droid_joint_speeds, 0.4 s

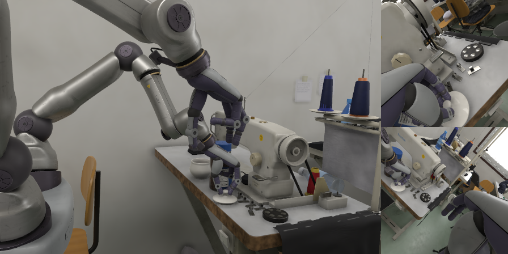R joints -6 -3 121 -23 29 3, 428 -295 257, -1 0 -100, 97 24 -1, 81, tips 16 3 137, 27 100 138, 5 100 138, -11 30 88. L joints -17 51 109 -120 23 118, 592 0 25, -2 -1 -100, -99 17 1, 12, tips 17 -37 137, 24 -67 137, 6 -64 138, -11 -28 80. Camera 183 -905 394, 30 94 -17, 95 -30 2

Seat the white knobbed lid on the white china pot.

[0.00, 0.00, 0.00, 0.00, 0.00, 0.00, 0.24, 0.000, 0.000, 0.000, 0.000, 0.000, 0.000, 0.000, 0.000, 0.000, 0.000, 0.000, 0.000, -0.05, -0.06, 0.06, 0.08, 0.04, -0.08, 1.00, 0.000, 0.000, 0.000, 0.000, 0.000, 0.000, 0.000, 0.000, 0.000, 0.000, 0.003, -0.016]
